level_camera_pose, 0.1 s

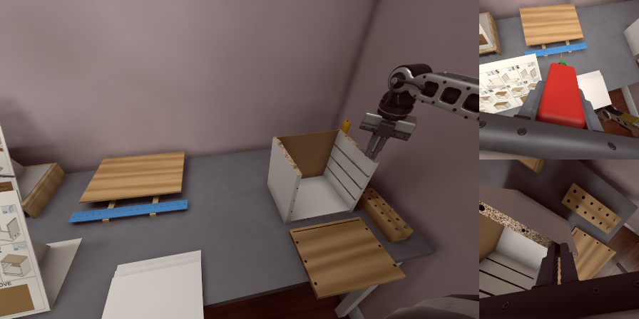R 382 355 475, 0 100 1, 83 0 -55, 6. L -439 141 159, 15 82 55, 96 0 -26, 42. Base. Head -25 39. Camera 1354, 0 62 78, 100 0 0
R596589369500600501583500445006 L390535290515582555596500474042 B500500500 E500500

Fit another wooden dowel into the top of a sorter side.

R596589369500600501583500445018 L390535290515582555596500474032
